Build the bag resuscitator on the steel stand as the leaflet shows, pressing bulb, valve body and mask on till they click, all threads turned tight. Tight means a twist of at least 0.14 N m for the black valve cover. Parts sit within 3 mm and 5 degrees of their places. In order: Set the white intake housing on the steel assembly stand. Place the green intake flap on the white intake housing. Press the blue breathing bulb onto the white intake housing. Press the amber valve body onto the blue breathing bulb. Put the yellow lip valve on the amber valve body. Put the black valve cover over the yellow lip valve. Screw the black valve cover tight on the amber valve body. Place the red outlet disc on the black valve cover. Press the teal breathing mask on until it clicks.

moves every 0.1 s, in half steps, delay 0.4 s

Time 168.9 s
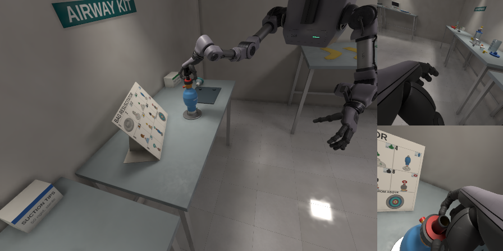C537 R487602497492599488419501559028t515517609i524576610m505544567r488542559l473539554e578578529 L623630389424564512515499599096t515526617i527381616m505381617r483381614l458387595e720626463

R500470500
R500462500
R500458502
R499454516496496503500
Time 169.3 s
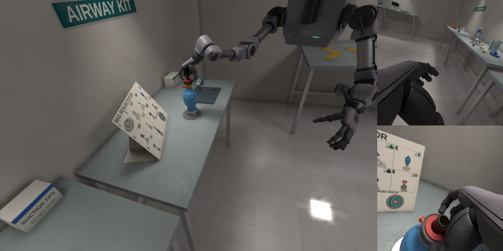C537 R487602497492599488419501559036t515512613i524581614m505544573r489540565l473538559e578578529 L623630389424564512515499599096t515526617i527381616m505381617r483381614l458387595e720626463

R497460535493492504500
R493504556485488505500
R489548569479482508500
R489572578477478509500
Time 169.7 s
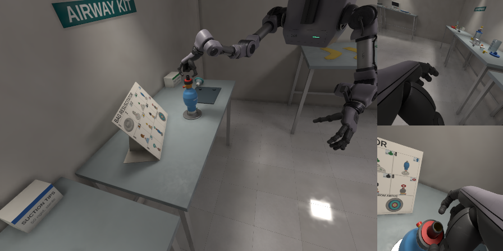C537 R487595497492599488419501559036t515512613i524581614m505544574r489540566l473538559e577575529 L623630389424564512515499599096t515526617i527381616m505381617r483381614l458387595e720626463

R489574578475478509500
R487576578475478509500
R488570570477480509500
R493542544485488505500
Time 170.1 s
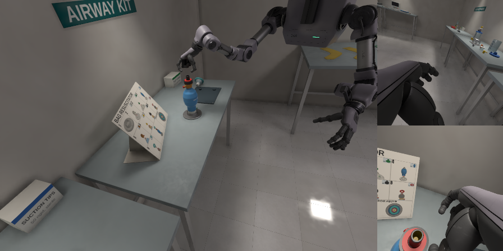C537 R486594508489597477414503551036t515512613i524581614m505544574r489540566l473538559e576588538 L623630389424564512515499599096t515526617i527381616m505381617r483381614l458387595e720626462

R499514516
R500500498498498500500
hold
hold
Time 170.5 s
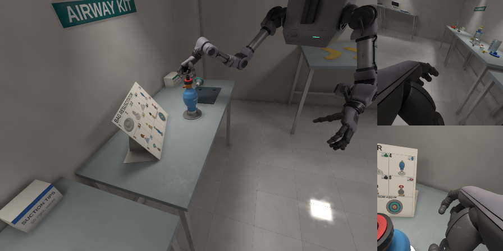C537 R483610523488590459407504536036t515512613i524581614m505544574r489540566l473538559e578606563 L623630389424564512515499599096t515526617i527381616m505381617r483381614l458387595e720626462

hold
hold
R498498498
hold
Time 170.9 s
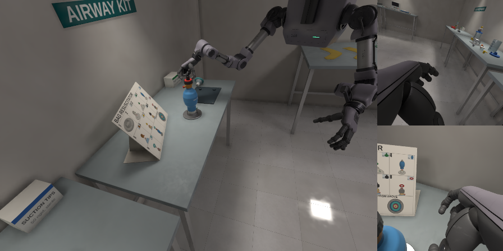C537 R483612524488589456406504533036t515512613i524581614m505544574r489540566l473538559e578608567 L623630389424564512515499599096t515526617i527381616m505381617r483381614l458387595e720626462

hold
hold
Rt500499501i500501502m500500501
Rt500496505i500507507m500501511
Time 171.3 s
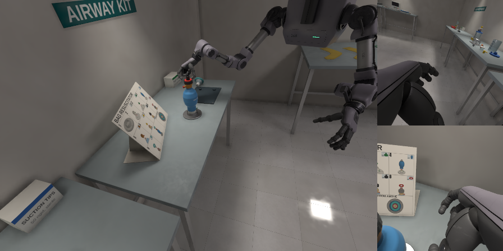C537 R483612525488589456406504534036t515512613i524581614m505544574r489540566l473538559e578608567 L623630389424564512515499599096t515526617i527381616m505381617r483381614l458387595e720626463

Rt500487510i501516511m500512533
Rt500482509i502521508m500541547
Rt500481505i501516503m500555538
Rm500549519
Rm500529503
